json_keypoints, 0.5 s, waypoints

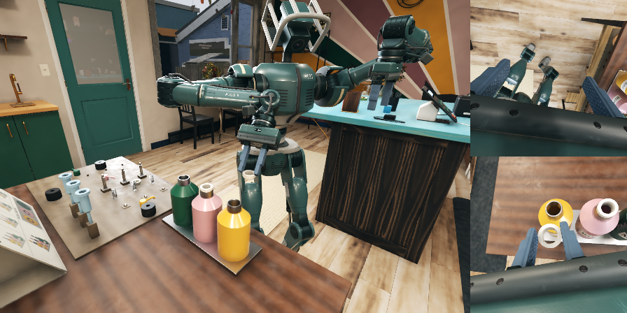R 459 -297 1041, 49 -43 -76, -66 -75 0, 34. L 401 142 1194, 0 0 -100, 47 -88 0, 110. Base. Camera 984 -482 1307, -89 25 -38, 26 97 2
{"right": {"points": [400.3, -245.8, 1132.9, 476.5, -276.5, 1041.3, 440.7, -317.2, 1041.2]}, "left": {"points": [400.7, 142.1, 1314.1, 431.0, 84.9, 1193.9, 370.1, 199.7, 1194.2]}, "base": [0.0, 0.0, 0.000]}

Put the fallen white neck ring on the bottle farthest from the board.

{"right": {"points": [405.7, -269.8, 1102.2, 471.2, -312.9, 1010.7, 457.2, -328.8, 1010.7]}, "left": {"points": [400.8, 141.9, 1314.1, 431.2, 84.8, 1194.0, 370.0, 199.5, 1194.3]}}
